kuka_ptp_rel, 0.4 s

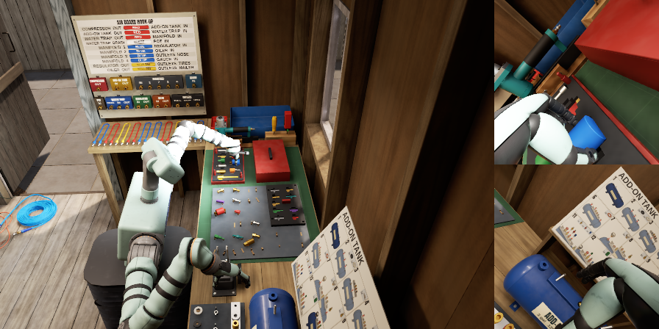R joints 3 95 58 117 138 -121 74, 387 -398 360, 0 0 -100, 100 0 0, 81, tips 13 -10 103, 18 89 104, 3 90 105. L joints 77 101 -100 83 -131 68 -93, 425 680 35, -2 -1 -100, -3 -100 1, 21, tips 13 -15 104, 13 -60 106, 5 -38 53. Torso joints 163. Base. Camera 420 -1111 1359, 3 80 -60, 100 -6 -2

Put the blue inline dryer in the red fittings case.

L: PTP_REL {A1 0.15, A2 0.26, A3 0.30, A4 -0.47, A5 1.45, A6 -0.13, A7 -1.45}
L: GRIP(25.7)
L: SET_thumb({thumb_x 0.1, thumb_y 7.8, thumb_z 0.6})
L: SET_index({index_x -0.5, index_y -7.0, index_z 0.8})
